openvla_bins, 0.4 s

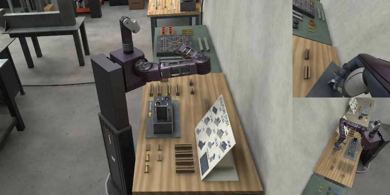R 302 -209 1988, 10 81 58, 70 -47 54, 0, tips 13 31 104, 20 43 104, 5 43 105, -8 35 48, -17 32 45. Base. Camera 1246, -7 -83 -56

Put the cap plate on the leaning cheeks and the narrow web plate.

128 128 128 128 128 128 0 128 128 128 128 128 128 128 128 128 128 128 128 128 128 128 113 136 113
